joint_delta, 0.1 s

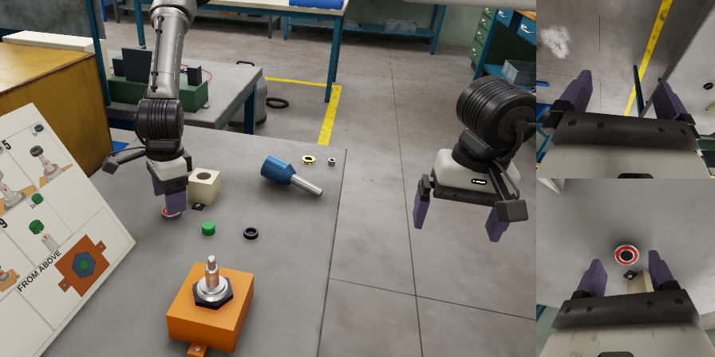R joints 24 71 -65 84 72 -50 -120, 355 -544 846, 0 0 -100, -71 -71 0, 65. L joints 46 9 -70 90 46 -98 70, 447 -35 968, 0 0 -100, 0 -100 0, 94. Torso joints 511. Camera 960 -215 1319, -83 -17 -53, -23 97 4

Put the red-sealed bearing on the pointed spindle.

R496492498490497506498500 L500500500500500500500500
